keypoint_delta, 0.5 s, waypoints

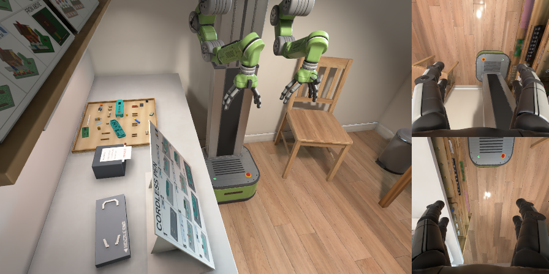R 185 523 881, 0 100 0, 98 0 19, 126, tips 18 -74 147, 18 74 147, -18 74 147, -18 -74 147. L 462 523 959, 0 100 0, -98 0 -19, 126, tips 18 74 147, 18 -74 147, -18 -74 147, -18 74 147. Base. Camera 734, 3 63 78, 100 -5 0

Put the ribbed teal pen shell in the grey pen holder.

R501500499500500500500501500 L501501499500499500500499500 B481490501
